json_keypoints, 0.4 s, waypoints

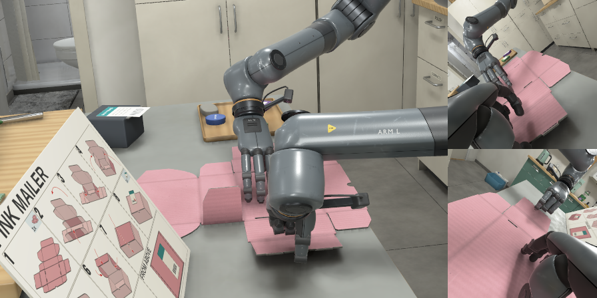R 483 -26 795, 2 5 -100, -1 100 5, 96, tips 16 -19 119, 29 106 123, 6 106 125, -18 107 121. L 455 237 801, 0 -20 -98, 0 98 -20, 24, tips 18 -19 106, 27 -75 109, 6 -44 75, -13 -40 66. Base. Camera 586 1177 1321, -2 -94 -35, -100 5 -7
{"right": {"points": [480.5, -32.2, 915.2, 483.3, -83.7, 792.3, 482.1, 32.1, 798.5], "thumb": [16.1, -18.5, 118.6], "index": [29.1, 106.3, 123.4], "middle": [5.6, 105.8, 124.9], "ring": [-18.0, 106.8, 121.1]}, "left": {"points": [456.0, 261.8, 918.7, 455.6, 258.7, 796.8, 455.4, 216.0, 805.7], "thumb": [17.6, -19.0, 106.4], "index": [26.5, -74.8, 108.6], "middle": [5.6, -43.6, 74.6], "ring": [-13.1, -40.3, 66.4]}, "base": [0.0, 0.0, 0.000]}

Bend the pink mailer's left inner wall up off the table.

{"right": {"points": [480.9, -28.6, 903.0, 481.6, -85.2, 782.3, 480.5, 30.7, 783.6], "thumb": [16.3, -17.0, 119.1], "index": [29.1, 105.9, 123.5], "middle": [5.6, 110.2, 125.3]}, "left": {"points": [457.8, 253.7, 933.8, 456.7, 234.6, 814.4, 456.3, 207.1, 822.3], "thumb": [16.8, -24.5, 104.9], "index": [26.6, -74.8, 108.7], "middle": [5.6, -43.1, 74.7], "ring": [-13.1, -40.8, 66.7]}}
